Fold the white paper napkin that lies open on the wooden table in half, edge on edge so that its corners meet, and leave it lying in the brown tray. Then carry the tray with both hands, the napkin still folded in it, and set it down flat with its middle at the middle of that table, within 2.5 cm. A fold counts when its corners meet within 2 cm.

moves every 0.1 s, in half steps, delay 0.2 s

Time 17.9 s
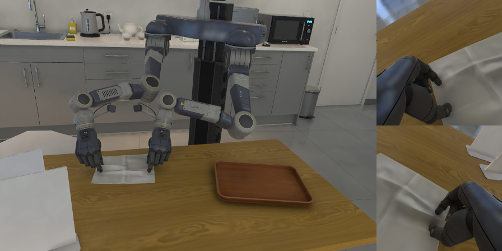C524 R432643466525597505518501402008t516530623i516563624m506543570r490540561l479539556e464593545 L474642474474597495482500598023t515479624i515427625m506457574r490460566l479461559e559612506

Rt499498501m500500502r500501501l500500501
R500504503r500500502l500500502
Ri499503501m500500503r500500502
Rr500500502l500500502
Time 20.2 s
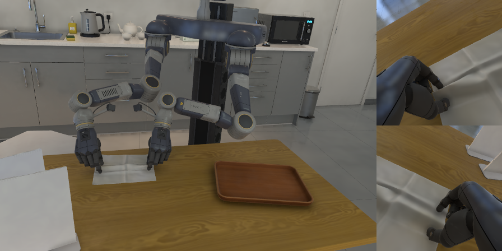C524 R432642467525597505518501402018t516523625i515570626m506543574r490541566l479539560e464593545 L474642474474596495482500598008t515469624i515437626m506457574r490460566l479461559e559612506

R502510507t499505500 L498504509i501507500
R501510508t500504500i501494500 L500504507t499496500
R500510510t500503500i501493500e503498500 L498504506t499496500i500506499
R500510510t500504500i501493500 L498504509t499495500i500507498
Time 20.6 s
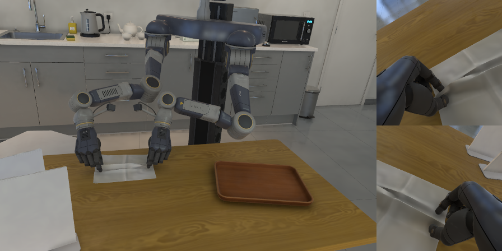C524 R432642468525597505518500402010t515529624i515566626m506543574r490541566l479539560e465594545 L474642476474597496483500598000t516464624i516444626m506457574r490460566l479461559e559612506

R500510510t500504500i501492499 L500504507t500496500
R500510510t500504500i501492499 L500504507t500497499i501506498
R502510511t499504500i500493499 L498504509t500493497i502511496m500500497r500500498l500499498
Rt499504500i500495500 L498504509t500493497i502513496r500500497l500500497
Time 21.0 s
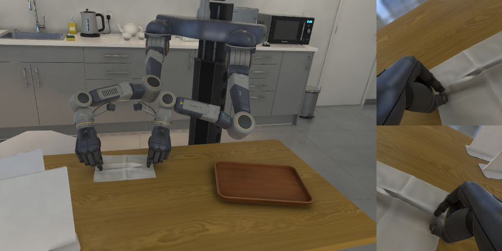C524 R432642469525597504518500402002t515534624i516559626m506543574r490541566l479539560e466593545 L474642476474596496482500598000t515460625i516446626m506457574r490460566l479461559e558612506

R501508508t499503500i500495499 L498504509m500500497
Rt500504500i501495499 Lm500500497r500500497l501500497
R501508508t500504500i501498499 L500504507m500500497r500500497
Rt500503499i501494498m500500499 Lm500500497l501499498
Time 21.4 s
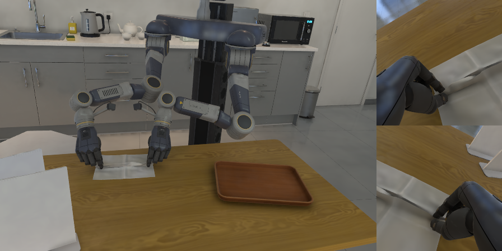C524 R432642470525597505518500402000t515539624i516553626m506543574r490541566l479539560e466594545 L474642478474597496482500598000t515461624i516447626m506457572r491460564l479461557e558613507

Rt501507497i502488496m500500497r500500497l500500498 L498504506m500500497r499500497l500499498
Rt500508497 Lm500500497
Rm500500497l501500497 Lm500500497r500499498
Rm500500497r499500497 Lm500499498l500499499
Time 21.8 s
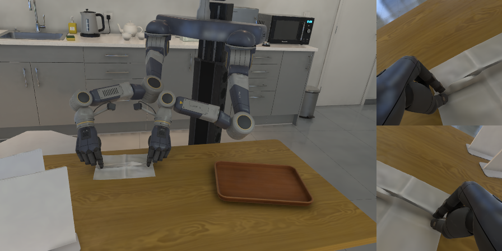C524 R432642470525597505518501402000t515539625i517552626m506543573r490541565l479539559e466594545 L473642478474597496482500598000t515461624i516447626m506456568r490460560l479460554e558613507

Rm500500497l501500497 Lr500499499
Rm500500497r500500497 Lr499499499
Rm500500497r500501497l500500498
Rm500500497l500501498 Lr500499499
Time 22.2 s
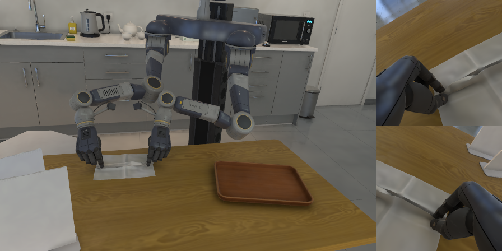C524 R432642470525597505518501402000t516539624i517552626m506543569r490540561l479539556e466594545 L473642478474597496482500598000t515461624i516447626m506456565r490459559l479459553e558613507

R500504503t500508498i501491497m500501498 L500500503i502510497
R500492503r500501499l500501499 L500488503t500493498
R499478504t500507498i501492497l500501500 L500474503m500500501r500500501
R499460504t500506498i501493498m500500501 L502458501t500494499i501508498l500500501e493480482
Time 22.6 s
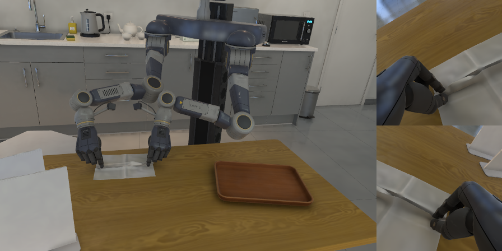C524 R432642470525597505518501402000t516539625i517552626m506544566r490541559l479540553e466594545 L473642478474597496483500598000t515461624i516447626m506455565r490458558l479459552e558613507

R499454504t500507498m500500502r500500501l500500501 L502454501498502499500m500501502r500500502l500501502
R500460503r500500502 L502462501
R500474503 L500476503t500494498m500500502
R500488503 L500488503
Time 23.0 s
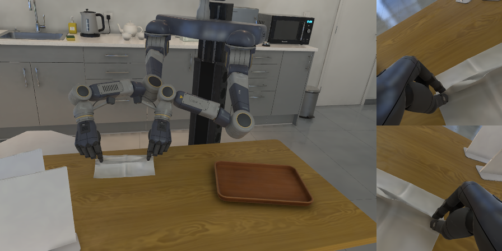C524 R431635471525597506518501402000t515538625i517551626m506544566r490542558l478541553e467592544 L474635478475597496483500599000t515461625i517447626m506456566r490458559l478459553e557610504

Rl501500501 Lm500500501r500501501
Rm500499501
hold
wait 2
Rr500499500 L500500500
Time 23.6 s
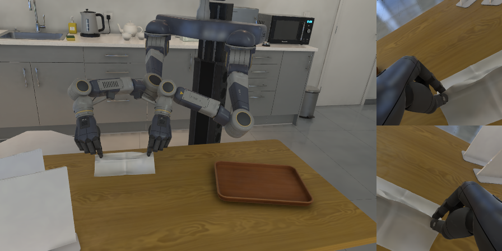C524 R431632471525597506518501402000t515538625i517551626m506543568r490542560l479540555e467591544 L474632478475597496483500599000t515461625i517447626m506456568r490459561l478460554e556609503

hold
hold
R505482504 L506484502
R510464503 L510466503
R516448505497502500500 L516448505
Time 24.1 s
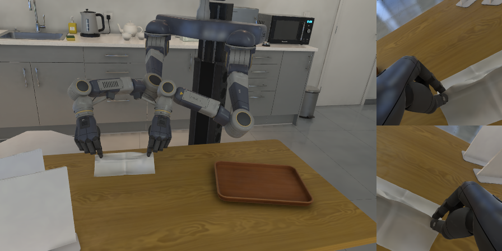C524 R431632471525597506518501402000t515538625i517551626m506543568r490541560l479540555e467591544 L474632478475597496483500599000t515461625i517447626m506456568r490459561l478460554e556609503

R524438505 L525438506e506478482
R544438508500504500500 L548440503500502500500e528482486
R564446511500506500500 L569450501500506500500e551494495
R585468513500508500500e575502513 L587470497500508500500e576508512
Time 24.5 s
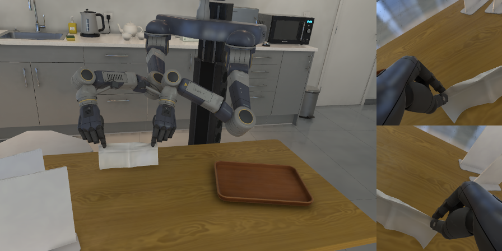C524 R436620471525597504516500401000t515538625i517551626m506543568r490541560l479540555e471588543 L479620479475597496483500599000t515461625i517447626m506456568r490459561l478460554e556606500

R596486514500510500500 L595488496500510500500e593518529
R599498514500512500500 L600498497500512500500e598522546
R598500513500512500500 L600498497500512500500e597522557
R598500513501510498500 L600498497500512500500e590520567
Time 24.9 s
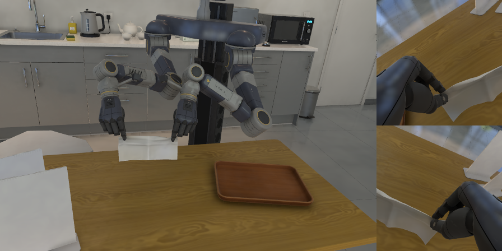C524 R455614473525597502509499400000t515538625i517551626m506543568r490541560l479540555e487589546 L498615477474597497490500599000t515461625i517447626m506456568r490459561l478460554e572606503

R598498516501510498500 L598500498501510498500e582520574
R595500516500510500500 L597500500501508498500e572518581
R594500518500508500500 L596498504500508500500e563516587
R592500521500506500500 L593498509500508500500e552516591
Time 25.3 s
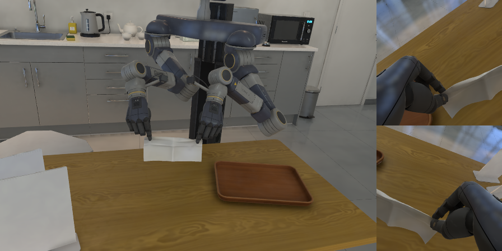C524 R476615476526597500501500400000t515538625i517551626m506543568r490541560l479540555e503593556 L519615477474597500498500600000t515461625i517447626m506456568r490459561l478460554e592611517

R592498521500506500500 L593498512e540514590
R590498522 L591498515500504500500e529512591
R586500524500502500500 L590500520e514516588
R585498526 L588500523e483532580
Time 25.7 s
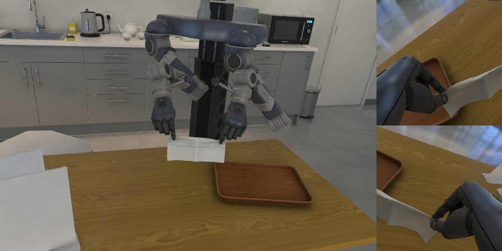C524 R497615479526597499496500400000t515538625i517551626m506543568r490541560l479540555e515596567 L540615478474596501503500600000t515461625i517447626m506456568r490459561l478460554e603615537

R585498526 L585498526e449548562
R583500529 L583498529500498497500e421556539
R580500530500498500500 L582500534e418548519
R580500530500496500500 L581502535501498498500e435534507
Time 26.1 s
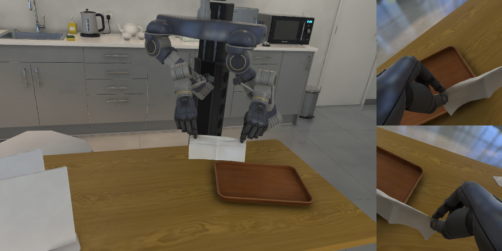C524 R513614484525597499495500400000t515538625i517551626m506543568r490541560l479540555e521598577 L557615482473596501504500600000t515461625i517447626m506456568r490459561l478460554e600622554

R583502529 L581504535e456520502
R584510528498498499500 L582512531501498498500e466514499
R582518524 L581518525e471510496
R568526519500498500500 L568526519e473508493
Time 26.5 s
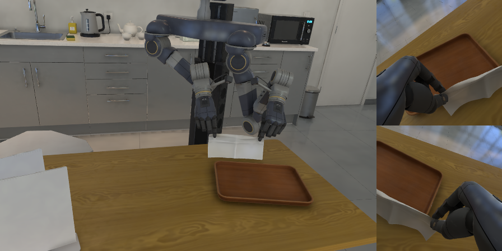C524 R534615490525597499497500400000t515538625i517551626m506543568r490541560l479540555e526599586 L577615490474596500502500600000t515461625i517447626m506456568r490459561l478460554e585630557

R556528512 L555528513e477508490
R541524508 L540524510e483506490
R527516507 L527516507e489502492
R512508504 L514508505e494500495
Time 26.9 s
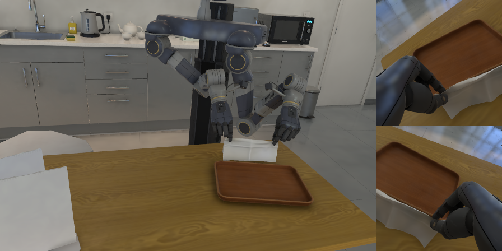C524 R547620493525597499498500400000t515538625i517551626m506543568r490541560l479540555e527600592 L590620493474597500502500600000t515461625i517447626m506456568r490459561l478460554e579632556

hold
hold
hold
hold
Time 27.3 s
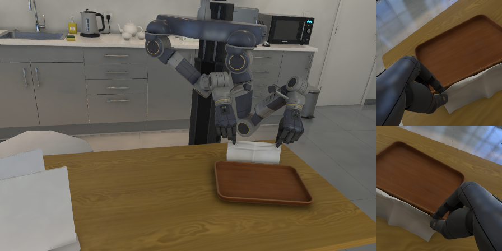C524 R551623494525597499498500400000t515538625i517551626m506543568r490541560l479540555e527600593 L594623494474597501502500600000t515461625i517447626m506456568r490459561l478460554e577632555

hold
L499496502
R500498503
hold
hold
